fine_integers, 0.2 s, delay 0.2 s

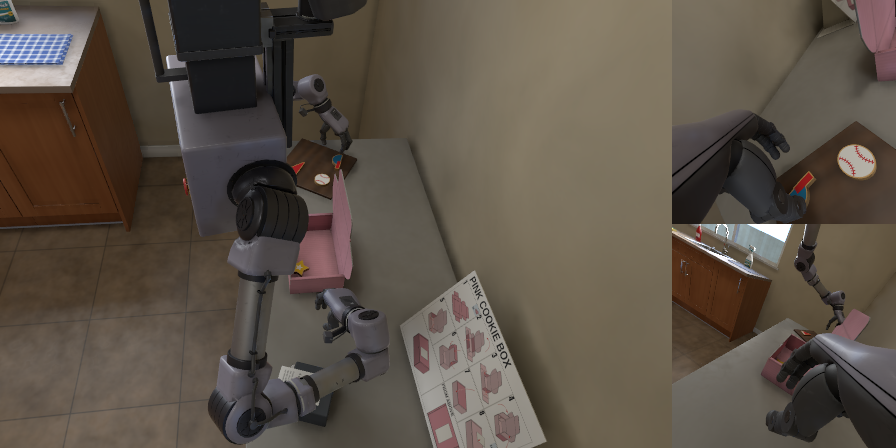R 171 -191 176, -20 21 -96, 3 98 20, 36, tips 15 21 124, 23 73 125, 5 73 125, -11 40 66, -27 38 59. L 413 488 119, 0 0 -100, -72 69 0, 57, tips 15 -11 125, 24 -83 125, 5 -83 125, -11 -40 66, -27 -38 59. Base. Camera -68 -754 1252, 25 60 -76, 95 -30 8
17088,-19060,17603,-178,-29193,-3074,3646,1461,2135,12442,2281,7274,12514,500,7288,12492,-1131,4010,6586,-2709,3782,5929,41295,48779,11928,12334,-28843,44,5652,1457,-1121,12451,2373,-8263,12534,500,-8284,12525,-1128,-3976,6579,-2708,-3778,5934,0,0,0

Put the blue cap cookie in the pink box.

17078,-19074,17605,-176,-29180,-3078,3695,1471,2093,12440,2270,7206,12548,500,7250,12537,-1137,4009,6595,-2736,3776,5938,43884,51507,8691,13380,-28371,-49,5695,1463,-1095,12451,2347,-8282,12534,500,-8326,12528,-1141,-3975,6588,-2722,-3756,5899,3,-4,0
